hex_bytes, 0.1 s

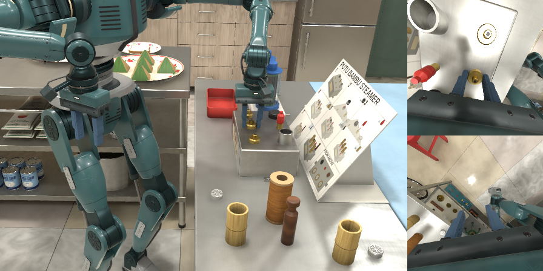R -254 476 879, 0 100 0, -87 0 49, 47. L 162 568 1163, 0 100 0, -100 0 -2, 33. Base. Camera 676, 1 47 88, 100 -3 0

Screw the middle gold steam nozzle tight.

80080080080080080092280280280480080080A9C6800800800
